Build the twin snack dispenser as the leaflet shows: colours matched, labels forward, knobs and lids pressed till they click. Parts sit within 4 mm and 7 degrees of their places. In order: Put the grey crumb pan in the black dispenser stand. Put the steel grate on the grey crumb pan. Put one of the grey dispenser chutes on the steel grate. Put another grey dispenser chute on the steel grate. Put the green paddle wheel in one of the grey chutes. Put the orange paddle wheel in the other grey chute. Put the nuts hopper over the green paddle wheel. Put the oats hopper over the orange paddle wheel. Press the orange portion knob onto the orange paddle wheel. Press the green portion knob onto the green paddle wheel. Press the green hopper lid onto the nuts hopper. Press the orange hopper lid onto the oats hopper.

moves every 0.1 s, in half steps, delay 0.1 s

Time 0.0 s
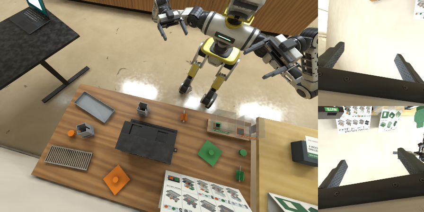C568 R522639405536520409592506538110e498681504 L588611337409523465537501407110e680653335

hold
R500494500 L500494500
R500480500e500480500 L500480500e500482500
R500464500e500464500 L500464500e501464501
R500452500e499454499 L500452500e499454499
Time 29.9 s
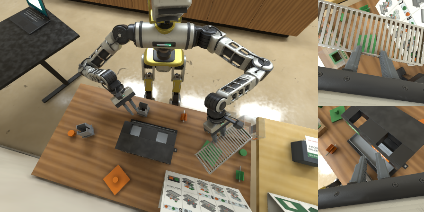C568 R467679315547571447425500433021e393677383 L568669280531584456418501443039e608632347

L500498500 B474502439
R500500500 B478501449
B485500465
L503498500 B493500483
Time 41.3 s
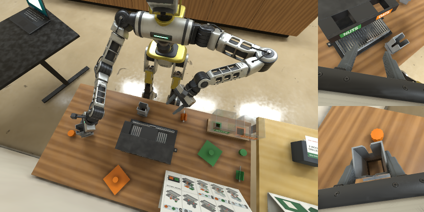C568 R383711300433570477468500595056e416680385 L514680321438570464450500586055e617632360

R559428491500476500500
R574430491501472499500
R582434491500470497500
R585434491499470499500
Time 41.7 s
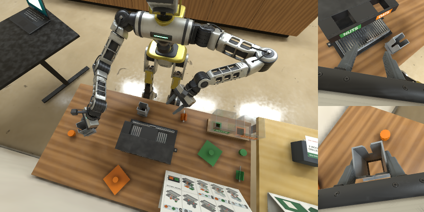C568 R395696299438571466453500588056e414678385 L514680321438570464450500586055e617632360

R586436490499470499500
R588436491499468499500
R588438491500468500500
R589440493500470500500e516476476
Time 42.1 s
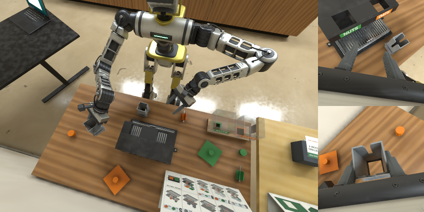C568 R413682297448571452434502575056e416676382 L514680321438570464450500586055e617632360

R595448493500470500500
R599458491500468500500
R603472490500466500500
R606486490499466501500
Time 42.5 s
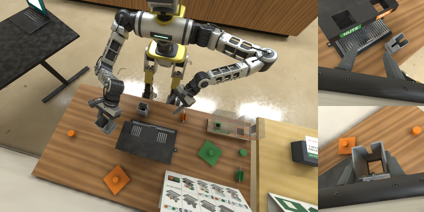C568 R433671296460571442418502558056e421672377 L514680321438570464450500586055e617632360

R607498491500466503500
R606510493500466503500
R590518494500470500500e527506493
R571520497500478500500e518506496
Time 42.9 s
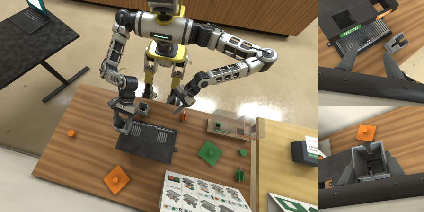C568 R456670294475570434407500536056e429672373 L514680321438570464450500586055e617632360

R540512497500488500500
hold
hold
R499500501
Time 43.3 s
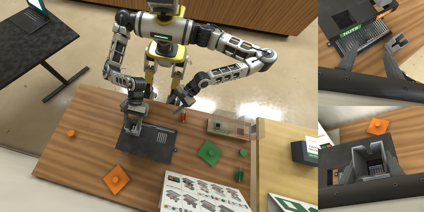C568 R466673293482570431403500526056e432673373 L514680321438570464450500586055e617632360

R500504500
R500520500
R500538500
R499546501
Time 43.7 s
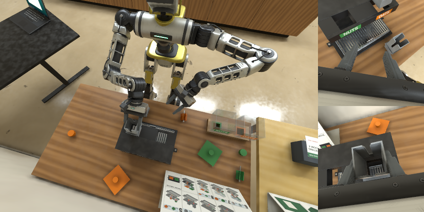C568 R466675293482570431403500526056e432674373 L514680321438570464450500586055e617632360

R497542500
R499536499
R500528500
R501514501
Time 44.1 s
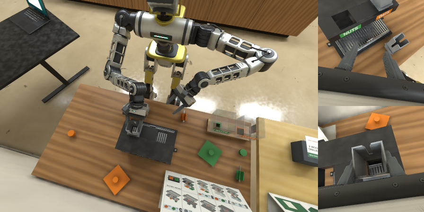C568 R465683293482570431403500526056e431679376 L514680321438570464450500586055e617632360

R501504501
hold
hold
R500502500500498500522
hold
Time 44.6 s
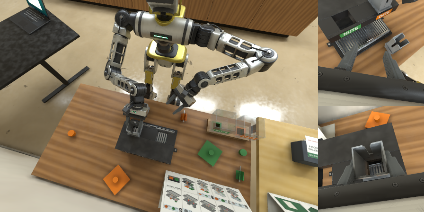C568 R466685293482570431403500526056e431680377 L514680321438570464450500586055e617632360

R499500499500500500500
hold
R503492506
R504480518
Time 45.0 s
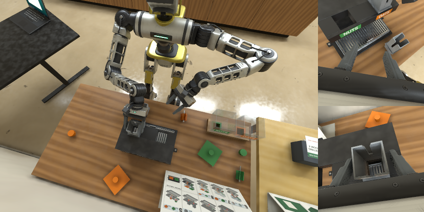C568 R466686293482570431403500525078e431680377 L514680321438570464450500586055e617632360

R509466531
R510456544
R513452547
R511454542
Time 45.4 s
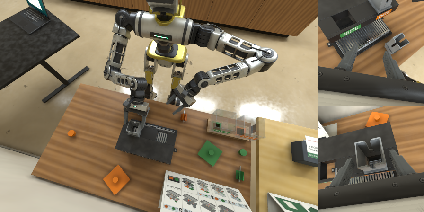C568 R467679299482570431403500525078e430679376 L514680321438570464450500586055e617632360

R509468531
R504486516
hold
hold
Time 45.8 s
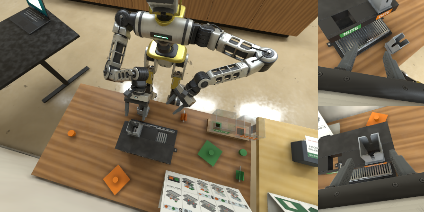C568 R469672306482570431403500525078e431678375 L514680321438570464450500586055e617632360

R479494510499484501500 L492500506516496510500
R458486520497464503500e429504534 L482500510531492523500
R442474533494450503500 L473502516542488531500
R441460543494444503500 L472502514548484534500
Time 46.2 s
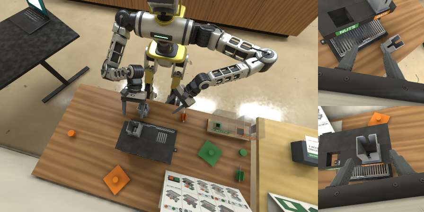C568 R466671307487570430402499517078e424678379 L513680321436570468448491585055e617633360

R444446551497444503500 L473504516554482534500
R448432555501446501500 L475504514554480531500
R455424559506452500500 L475504511552478530500
R462420561507460499500e442438521 L476504510554476528503
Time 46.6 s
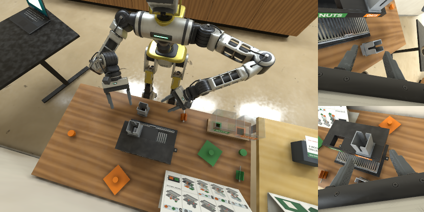C568 R453660318518568429404497473078e406676390 L507681325421560485446445564055e616636359

R469426551507470499500e446432520 L477506509554476528500
R477438540504480499500e456438518 L479504507552474527500
R490464521e476464513 L482504504552472524500
L483504503552472524505
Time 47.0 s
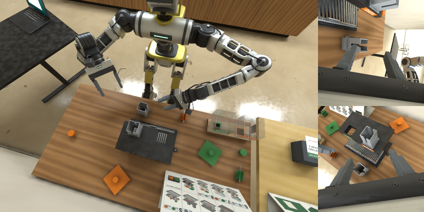C568 R446645329534570438413499451078e395663394 L502682327412547491452416526058e615640358

L483502500552472524500
L484504499552472524500
R500500500500498500500 L486500497552470524500
L486500497552470524505
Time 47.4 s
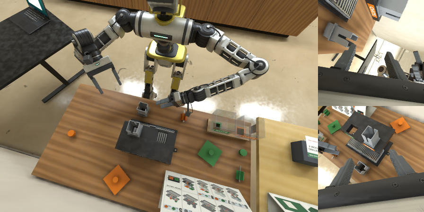C568 R446643330535571438413500451078e395662395 L498683327407535488467407482063e615645357

L487500496552470524500
L487500496552470524500
L487498496552468524500
L489500497551468523505
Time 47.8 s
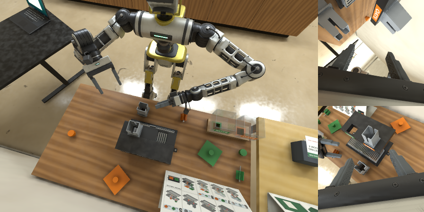C568 R446643330535571439414500450078e395662395 L495683326406525478492419442068e614649357

L490502496551470523500
L492500494552470524503
L492502494552468524500
L493504496547470521500
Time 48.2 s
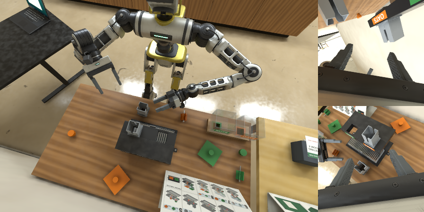C568 R446643330535571439414500450078e395662395 L493683325408520465520448417076e612654356

L494504497530482513500
hold
hold
hold
